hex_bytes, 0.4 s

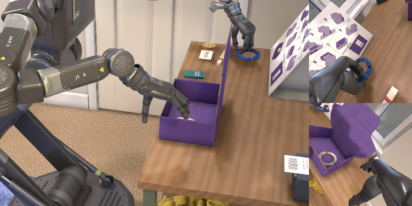R 44 749 1216, 13 99 2, 97 -14 19, 95, tips 15 -8 124, 21 102 126, 4 102 126, -13 102 121, -28 100 105. L 359 832 1860, 0 100 0, -73 0 68, 15, tips 15 -30 124, 24 -59 126, 7 -59 125, -9 -40 61, -21 -39 55. Base. Camera 1662, 1 50 86, 100 -2 0

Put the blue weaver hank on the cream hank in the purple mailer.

800800800800800800037800800800800800800800800800800800800800800800C6D7A67268077FB930FFF8008008008008008008008008007FA7FA7EC7FE7F77F0800800800
